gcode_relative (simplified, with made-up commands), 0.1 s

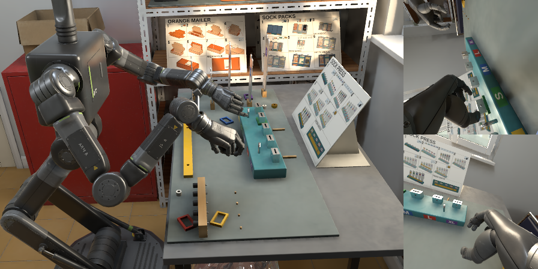R 517 -161 133, 8 32 -94, 99 -15 4, 46, tips 15 16 124, 23 77 125, 6 77 126, -10 40 66, -21 39 60. L 580 184 103, 81 23 -54, -30 95 -4, 26, tips 15 -18 125, 15 -75 126, 6 -43 74, -10 -40 66, -21 -39 59. Base. Camera 521 -1270 807, -6 87 -48, 100 5 -4

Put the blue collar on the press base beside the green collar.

T1 G91 G1 X0.0 Y0.0 Z0.0 A0.0 B0.0 C0.0 S46.3
T2 G91 G1 X-7.7 Y12.0 Z-3.2 A0.3 B0.5 C0.4 S28.8
T2 M100 (thumb) -0.1 3.1 0.0
T2 M100 (index) -0.6 -2.8 0.7
